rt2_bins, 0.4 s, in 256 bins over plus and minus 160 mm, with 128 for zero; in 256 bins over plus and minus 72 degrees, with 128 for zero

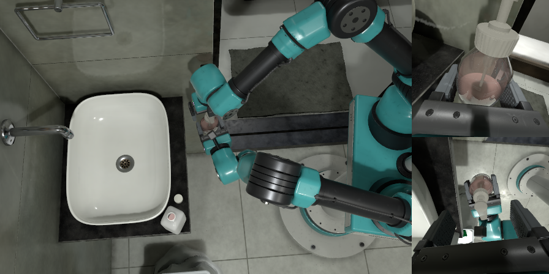R 649 -51 936, 0 0 -100, -89 -45 0, 94. L 650 -58 795, 48 -86 -14, -87 -49 1, 66. Camera 576 433 2077, 6 -32 -94, -99 -15 -1

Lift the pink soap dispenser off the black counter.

0 128 128 124 128 128 125 0 128 128 128 128 128 127 89
